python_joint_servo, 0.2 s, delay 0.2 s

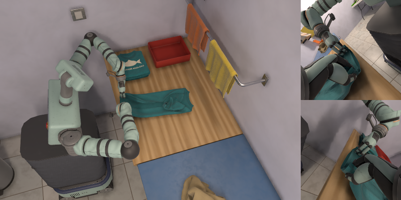R joints 113 56 -89 127 -109 45 -171, 408 15 851, 0 0 -100, 17 99 0, 3, tips 14 36 102, 19 51 105, 4 52 105. L joints 87 85 -67 130 126 -57 -15, 417 148 850, 0 0 -100, -3 100 0, 4, tips 14 -35 102, 18 -51 105, 3 -51 104. Torso joints 119. Base. Camera 375 -900 2265, 12 56 -82, 98 -22 0
right.servo_j([1.973, 0.975, -1.551, 2.218, -1.898, 0.793, -2.986])
right.gripper.move(0.003)
right.move_thumb(0.014, 0.036, 0.102)
right.move_index(0.019, 0.051, 0.105)
right.move_middle(0.004, 0.052, 0.105)
left.servo_j([1.515, 1.489, -1.178, 2.276, 2.203, -1.003, -0.256])
left.gripper.move(0.004)
left.move_thumb(0.014, -0.035, 0.102)
left.move_index(0.018, -0.051, 0.105)
left.move_middle(0.003, -0.051, 0.104)
torso.move(0.119)
base.move(0.000, 0.000, 0.000)

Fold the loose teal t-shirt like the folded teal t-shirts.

right.servo_j([1.980, 0.980, -1.546, 2.214, -1.879, 0.798, -3.001])
right.gripper.move(0.000)
right.move_thumb(0.015, 0.050, 0.096)
right.move_index(0.017, 0.037, 0.100)
right.move_middle(0.004, 0.046, 0.102)
left.servo_j([1.522, 1.493, -1.172, 2.271, 2.220, -1.015, -0.257])
left.gripper.move(0.000)
left.move_thumb(0.015, -0.049, 0.096)
left.move_index(0.017, -0.037, 0.100)
left.move_middle(0.004, -0.045, 0.102)
